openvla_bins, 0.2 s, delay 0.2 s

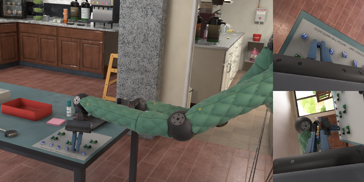R -150 104 1537, -80 12 -59, -9 95 31, 11. L -271 253 1375, -11 96 -25, -99 -9 9, 11. Camera 667, 6 -96 -28

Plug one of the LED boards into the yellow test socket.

127 127 130 127 120 123 0 132 106 127 128 131 130 0
